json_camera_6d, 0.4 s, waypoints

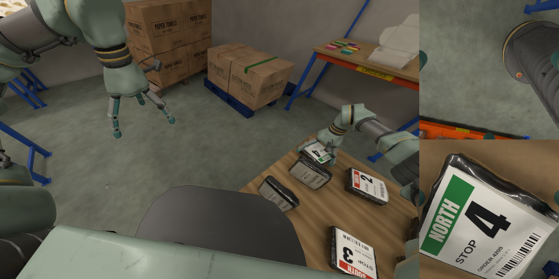R 536 60 707, 0 64 77, -43 -69 58, 142, tips 0 -84 146, 73 42 145, -74 43 145. L -190 -65 406, 0 64 77, 99 11 -9, 142, tips 0 82 147, 71 -41 147, -71 -41 147. Base. Camera 1312, 0 -64 -77
{"right": {"position": [0.536, 0.060, 0.707], "rotation": [-0.902, 0.331, -0.277, -0.431, -0.691, 0.580], "gripper": 0.142, "thumb": [0.000, -0.084, 0.146], "index": [0.073, 0.042, 0.145], "middle": [-0.074, 0.043, 0.145]}, "left": {"position": [-0.190, -0.065, 0.406], "rotation": [0.139, -0.759, 0.636, 0.990, 0.105, -0.091], "gripper": 0.142, "thumb": [0.000, 0.082, 0.147], "index": [0.071, -0.041, 0.147], "middle": [-0.071, -0.041, 0.147]}, "base": [0.000, 0.000, 0.000]}

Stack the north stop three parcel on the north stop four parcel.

{"right": {"position": [0.535, 0.061, 0.707], "rotation": [-0.902, 0.331, -0.276, -0.431, -0.691, 0.581], "gripper": 0.130, "thumb": [0.000, -0.076, 0.147], "index": [0.053, 0.030, 0.150], "middle": [-0.051, 0.030, 0.150]}, "left": {"position": [-0.190, -0.065, 0.405], "rotation": [0.139, -0.759, 0.637, 0.990, 0.104, -0.091], "gripper": 0.142, "thumb": [0.000, 0.082, 0.147], "index": [0.071, -0.041, 0.147], "middle": [-0.071, -0.041, 0.147]}, "base": [0.000, 0.000, 0.000]}
